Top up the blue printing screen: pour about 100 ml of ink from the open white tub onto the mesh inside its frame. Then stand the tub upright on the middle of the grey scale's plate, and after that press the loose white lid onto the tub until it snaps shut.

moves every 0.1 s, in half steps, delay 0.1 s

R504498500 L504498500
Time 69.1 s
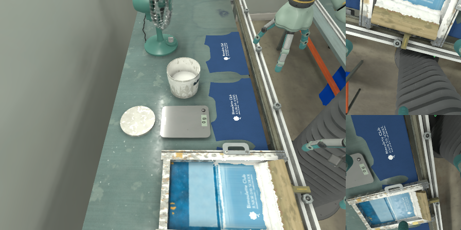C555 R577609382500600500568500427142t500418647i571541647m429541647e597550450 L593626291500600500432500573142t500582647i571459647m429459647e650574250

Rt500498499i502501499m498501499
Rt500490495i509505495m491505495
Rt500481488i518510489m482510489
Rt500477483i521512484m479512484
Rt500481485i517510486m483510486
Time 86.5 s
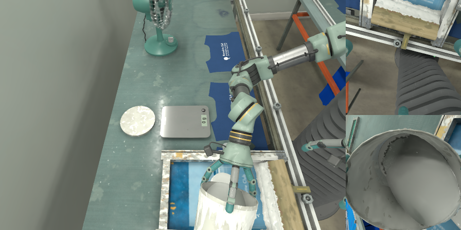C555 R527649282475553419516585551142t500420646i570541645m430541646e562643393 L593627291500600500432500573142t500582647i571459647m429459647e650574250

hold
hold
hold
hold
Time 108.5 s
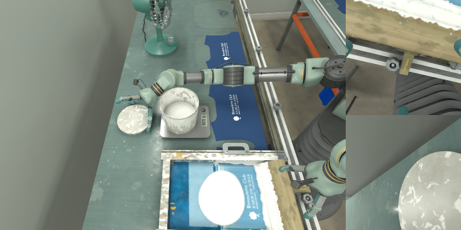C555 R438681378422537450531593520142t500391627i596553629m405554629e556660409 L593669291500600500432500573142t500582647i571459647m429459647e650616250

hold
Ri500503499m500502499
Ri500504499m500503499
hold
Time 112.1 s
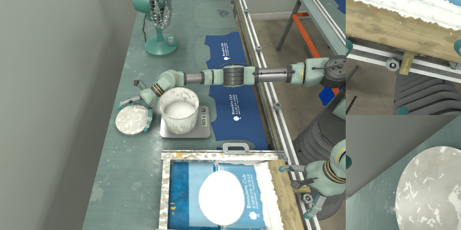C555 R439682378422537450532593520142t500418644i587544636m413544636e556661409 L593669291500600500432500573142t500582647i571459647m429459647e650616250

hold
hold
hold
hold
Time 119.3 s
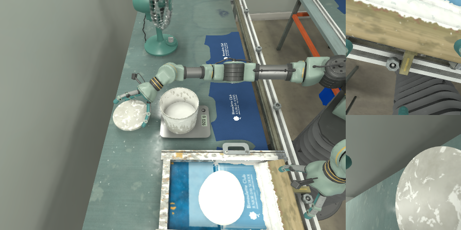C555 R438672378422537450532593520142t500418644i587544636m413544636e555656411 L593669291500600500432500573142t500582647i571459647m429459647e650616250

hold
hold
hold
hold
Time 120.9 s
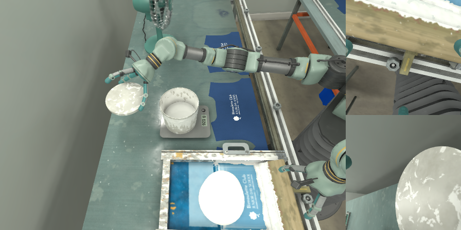C555 R444638377426538444530593522142t500418644i587544636m413544636e555639412 L593669291500600500432500573142t500582647i571459647m429459647e650616250

R604478493500454500500e520524564
R608490492500452500500e521528557 Le497502503
R609496490500452500500e519522550
R607496490500452500500
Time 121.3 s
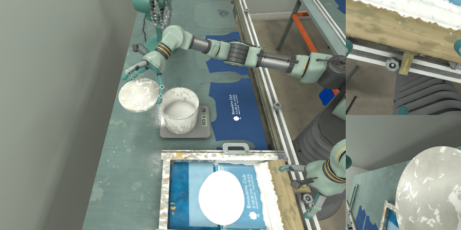C555 R461636375443538427524593530142t500418644i587544636m413544636e559643424 L593669291500600500432500573142t500582647i571459647m429459647e650617250

R607496490500450500500
R607496490498450499500
R607496490498450499500
R604496491498452499500
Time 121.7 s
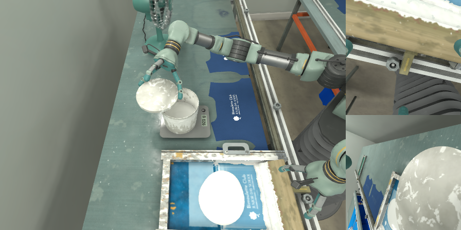C555 R478635373465538414515593535142t500418644i587544636m413544636e562644431 L593669291500600500432500573142t500582647i571459647m429459647e650616250

R598500491498456499500
R589506491500460500500
R565518493500472500500
R540526496500482500500
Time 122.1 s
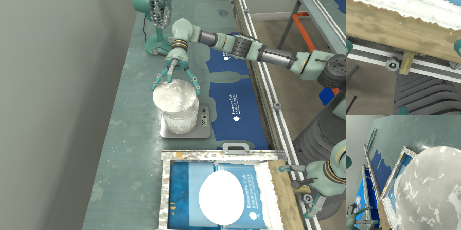C555 R493637371486538408506593537142t500418644i587544636m413544636e565644436 L593669291500600500432500573142t500582647i571459647m429459647e650616250

R518522498
R509512499
hold
hold
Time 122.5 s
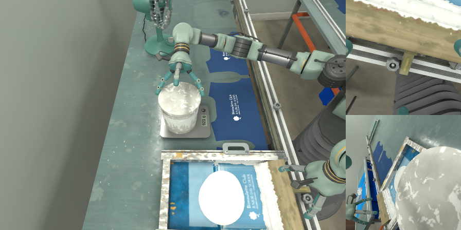C555 R495640371489537408505593537142t500418644i587544636m413544636e566645437 L593669291500600500432500573142t500582647i571459647m429459647e650616250

hold
hold
hold
R502500501
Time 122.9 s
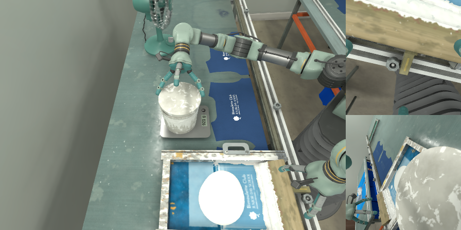C555 R495640371489537408505593537142t500418644i587544636m413544636e566645437 L593669291500600500432500573142t500582647i571459647m429459647e650616250

hold
hold
hold
hold
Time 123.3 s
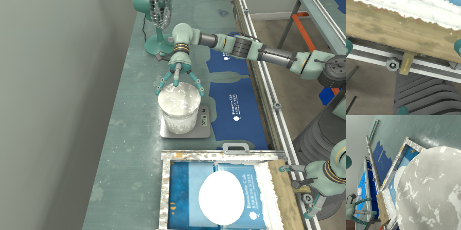C555 R495640371489537408505593537142t500418644i587544636m413544636e566645437 L593669291500600500432500573142t500582647i571459647m429459647e650616250

hold
hold
hold
hold
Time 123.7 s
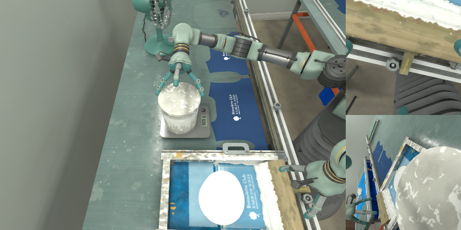C555 R495640371489537408505593537142t500418644i587544636m413544636e566645437 L593669291500600500432500573142t500582647i571459647m429459647e650616250

hold
hold
hold
hold
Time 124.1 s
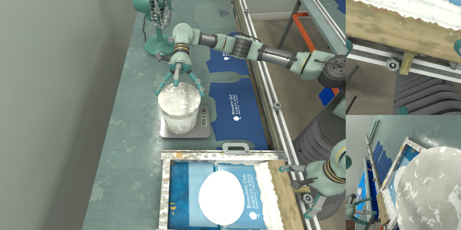C555 R495640371489537408505593537142t500418644i587544636m413544636e566645437 L593669291500600500432500573142t500582647i571459647m429459647e650616250

hold
hold
hold
hold
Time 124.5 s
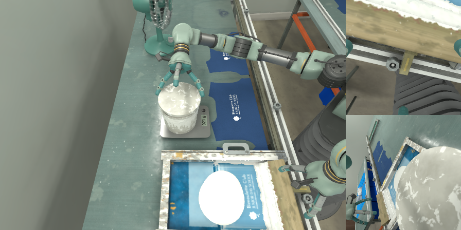C555 R495640371489537408505593537142t500418644i587544636m413544636e566645437 L593669291500600500432500573142t500582647i571459647m429459647e650616250

hold
R504506501
R504516501
R504522501
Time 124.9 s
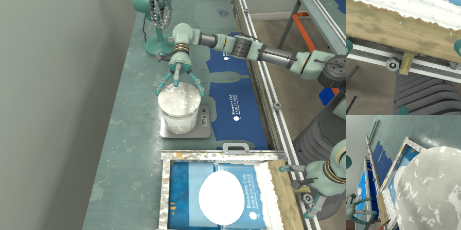C555 R495641371489537408506593537142t500418644i587544636m413544636e566645437 L593669291500600500432500573142t500582647i571459647m429459647e650616250

R504520501
R504518500
R504516500
hold
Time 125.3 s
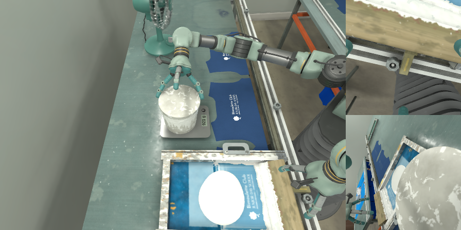C555 R495645371489537408505593537142t500418644i587544636m413544636e567646438 L593669291500600500432500573142t500582647i571459647m429459647e650616250

hold
R504500500
hold
hold
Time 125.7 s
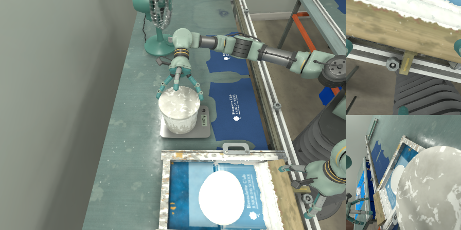C555 R495646372489537408505593537142t500418644i587543637m414542637e567646439 L593669291500600500432500573142t500582647i571459647m429459647e650616250

Ri483496508m515497507
Rt500493497i490500506m509501505
Rt500481490i501507499m498508498
Rt500475485i508511493m491512492
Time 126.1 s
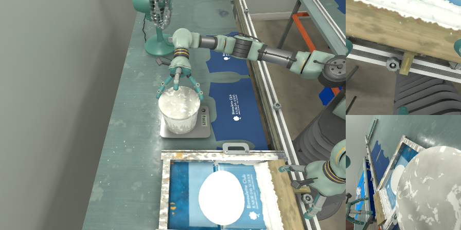C555 R495646372489537408506593537142t500410640i588545637m413543637e567646438 L593669291500600500432500573142t500582647i571459647m429459647e650616250

Rt500481486i509509491m490512490
Rt500490492i508507492m492509491
Ri503503496m497504496
Ri501501499m499501499
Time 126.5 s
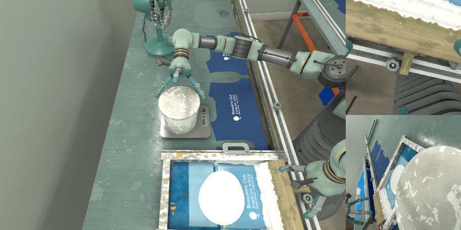C555 R494646372489538408506593537142t500391627i596555628m405555629e567646438 L593669291500600500432500573142t500582647i571459647m429459647e650616250

hold
hold
hold
R504480500t500509507i491495506m509495506
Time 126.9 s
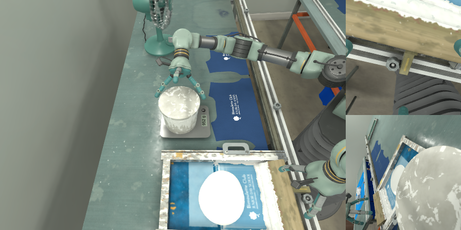C555 R495646372489538408505593537142t500391627i596555628m404555628e567646439 L593669291500600500432500573142t500582647i571459647m429459647e650616250

R504462500502500501500t500512510i488493509m512493509
R505452498511500500500t500511509i488494508m511494508
R505454498524500499500t500512509i490494508m510494508
R505468498536500497500t500512508i489494508m511494508
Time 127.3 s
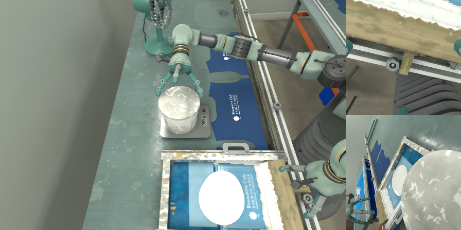C555 R495640372489542410506591542142t500404638i583548638m417548638e565644435 L593669291500600500432500573142t500582647i571459647m429459647e650616250

R505478498542500497500t500511507i490494508m511494508
R504488500545500496500t500509505i490494506m511494506
R504492500546500496500t500508504i490494504m510494504
R504492500547500495500t500507502i490494502m509494502
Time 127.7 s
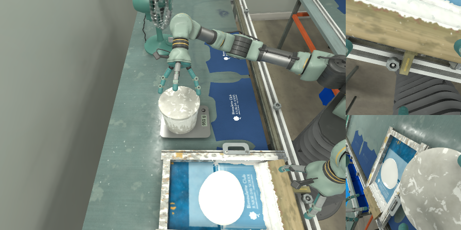C555 R495639372491563423508578562142t500417646i571541646m430541646e560636427 L593669291500600500432500573142t500582647i571459647m429459647e650616250

R505492498546500496500t500506501i489494501m511493501
R505492498546500496500t500506500i489494500m510494500
R505494498546500496500t500506500i490494500m510495500
R503496497546500496500t500509500i496498500m503498500
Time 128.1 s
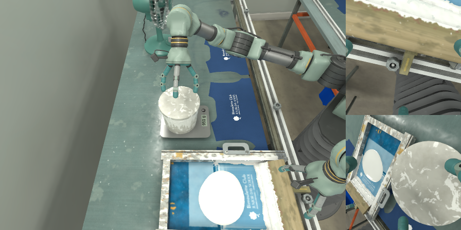C555 R495639372493581442510558581122t500426647i557533647m443533647e558627419 L593669291500600500432500573142t500582647i571459647m429459647e650616250

R503498497546500496500t500509500i496498500m504498500
R503504497546500496500t500509500i497498500m504498500e496442438
R503512497547500495500t500503500i498499500m501500500
R506518496547500495500t500505501i488493501m511494501
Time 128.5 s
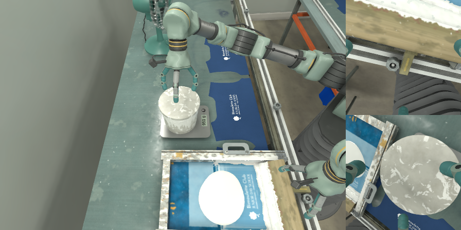C555 R495640372496594466511535593110t500436647i554531647m446531647e557617410 L593669291500600500432500573142t500582647i571459647m429459647e650616250

R506520496545500496500t500500499i499499500m501499500e495460434
R506518496542500497500t500503500e497464437
R503516497537500497500t500502499e501468436
R504510500531502497500e499478442
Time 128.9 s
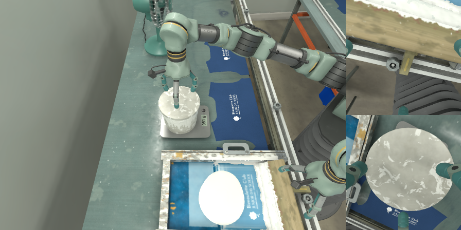C555 R495644372499599490512510599105t500439647i552530647m448530647e557611401 L593669291500600500432500573142t500582647i571459647m429459647e650616250

R504508500522500498500e499488452
hold
hold
hold
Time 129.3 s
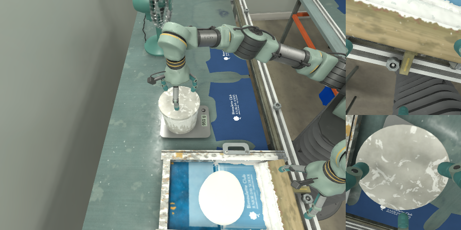C555 R495645372500600500512500599105t500440646i552530647m448530647e557609397 L593669291500600500432500573142t500582647i571459647m429459647e650616250

hold
R506512496
R504528495
R504536495
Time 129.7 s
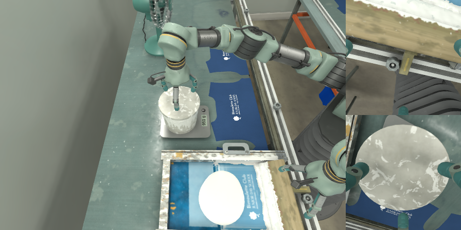C555 R495647372500600500512500599105t500440646i552530647m448530647e557611398 L593669291500600500432500573142t500582647i571459647m429459647e650616250

R501534496
R501526498
R500524500
R500522500
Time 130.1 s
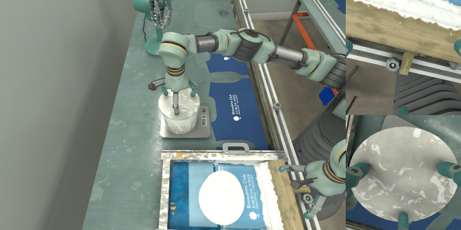C555 R494652372500600500512500599105t500440646i552530646m448530647e556614399 L593669291500600500432500573142t500582647i571459647m429459647e650616250

R499528502
R495534502
R495538502
R492540503i499499501
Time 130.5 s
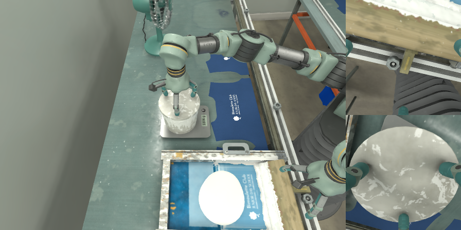C555 R494652371500600500512500599106t500440646i553531646m448531645e556614398 L594669291500600500432500573142t500582647i571459647m429459647e650617250

hold
Rt500499501
Ri498498502
R493538506i498497502m500498503
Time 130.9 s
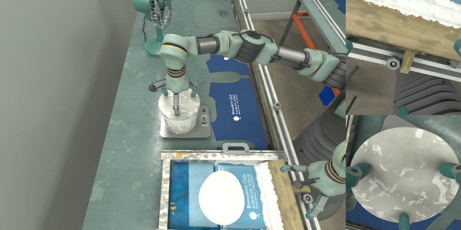C555 R494652371500600500512500599106t500441647i553532646m448532645e556614397 L594669291500600500432500573142t500582647i571459647m429459647e650617250

Rm500497503
Rt500498500
Ri498496502
R496536505t500493500i502498503m495499503
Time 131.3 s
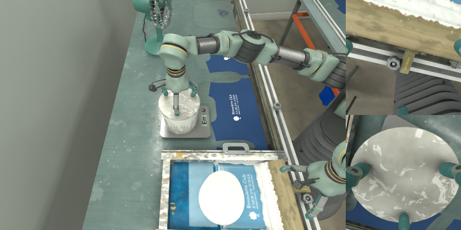C555 R494652371500600500512500599106t500440647i553532646m448531646e556614397 L594669291500600500432500573142t500582647i571459647m429459647e650617250

R496528505t500492500
R499520504t500492500i503499502m494499503
R500512506t500499500m492499502
R502504505t500502500i504499501m492499501
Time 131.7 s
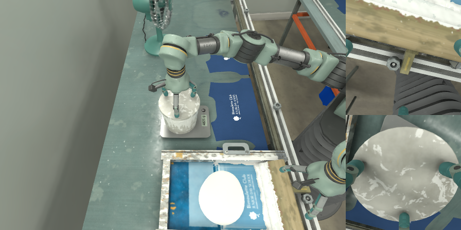C555 R494652371500600502512498599111t500433647i553532648m448531648e556614397 L593669291500600500432500573142t500582647i571459647m429459647e650617250

R505496504t500503500i505499500m491500500
R507486503m490500499
R507474503i506500499m495501498
R508464501i503501499m502501499
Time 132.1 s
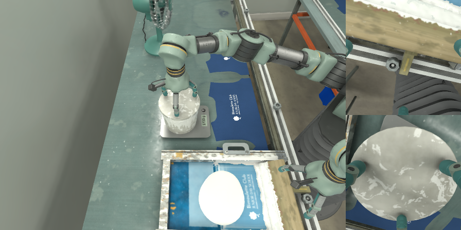C555 R494651372500600500512500599116t500435647i557530648m439531648e556613399 L593669291500600500432500573142t500582647i571459647m429459647e650616250

R509460499i499502499m505501499
R507468498
hold
R504492500
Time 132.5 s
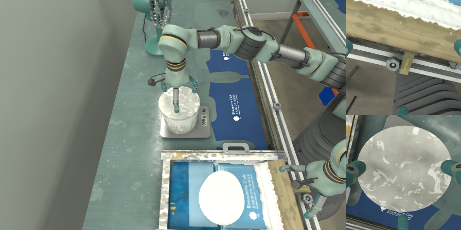C555 R495645371500600500512500599113t500436647i556532647m444532647e557609396 L593669291500600500432500573142t500582647i571459647m429459647e650616250

hold
hold
hold
R506496500
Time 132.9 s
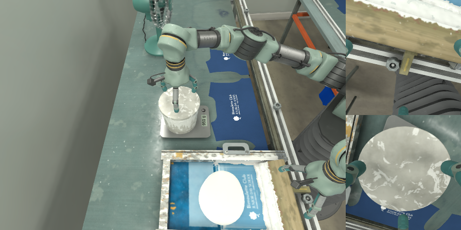C555 R495645372500600500512500599113t500436647i556532647m444532647e557609396 L593669291500600500432500573142t500582647i571459647m429459647e650616250

hold
R512492502
R523484502
R541472505
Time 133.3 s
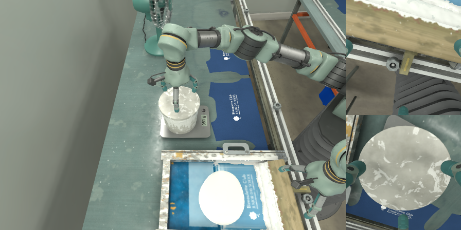C555 R495645372500600500512500599113t500436647i556532647m444532647e557609398 L593669291500600500432500573142t500582647i571459647m429459647e650616250

R560458506e518474552
R580450509e525470568
R594446511
R600450513
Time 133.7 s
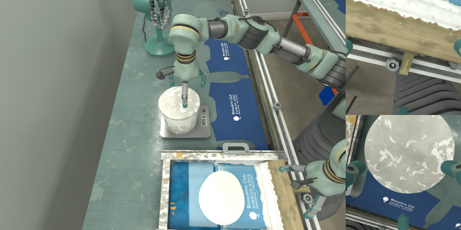C555 R506638373500600500512500599113t500436647i556532647m444532647e562605409 L593669291500600500432500573142t500582647i571459647m429459647e650616250

R594456511e530478561
R578464509
R560472506
R539482504
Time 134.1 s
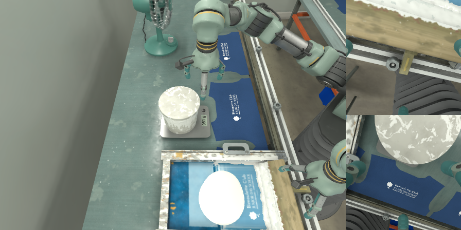C555 R520631374500600499512501599113t500436647i556532647m444532647e566601419 L593669291500600500432500573142t500582647i571459647m429459647e650616250

R523490502
hold
hold
hold
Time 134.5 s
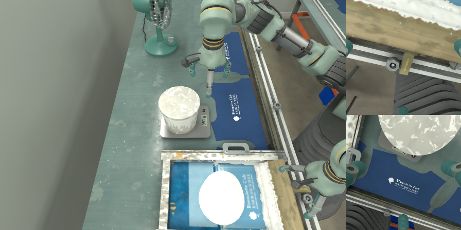C555 R522631374500600499512500599113t500436647i556532647m444532647e567601421 L593669291500600500432500573142t500582647i571459647m429459647e650616250

hold
hold
hold
hold
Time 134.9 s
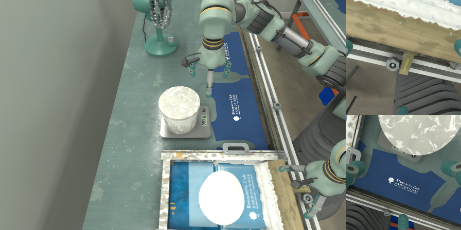C555 R522631375500600499512501599113t500436647i556532647m444532647e567601421 L593669291500600500432500573142t500582647i571459647m429459647e650616250

hold
hold
hold
hold
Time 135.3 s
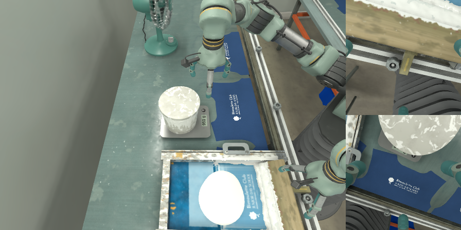C555 R522631374500600499512501599113t500436647i556532647m444532647e567601421 L593669291500600500432500573142t500582647i571459647m429459647e650616250

hold
hold
hold
hold
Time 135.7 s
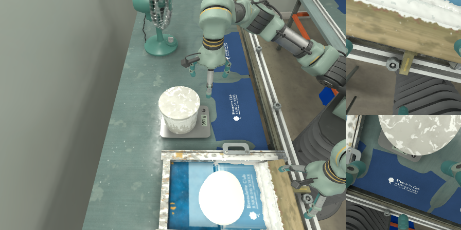C555 R522631374500600499512501599113t500436647i556532647m444532647e567601420 L593669291500600500432500573142t500582647i571459647m429459647e650616250

done
